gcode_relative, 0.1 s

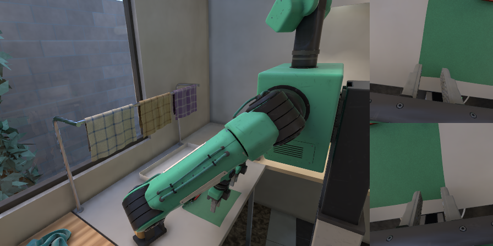R 304 -71 77, 17 0 -99, 2 -100 1, 31. L 300 133 74, 18 0 -98, 0 -100 0, 31. Base. Camera -40 773 730, 56 -75 -34, -81 -58 -5

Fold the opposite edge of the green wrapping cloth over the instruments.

T1 G91 G1 X-8.8 Y0.0 Z-3.0 A0.0 B2.6 C-0.2 S30.5
T2 G91 G1 X-8.8 Y0.1 Z-3.4 A-0.1 B2.6 C0.0 S30.6
